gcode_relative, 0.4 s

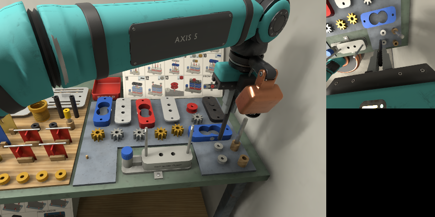R 768 -163 184, 0 0 -100, 82 -58 0, 10. Camera 337 -333 512, 57 53 -63, 71 -70 5

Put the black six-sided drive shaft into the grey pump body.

G91 G1 X-90.3 Y61.0 Z-4.8 A0.3 B0.0 C-1.3 S0.4
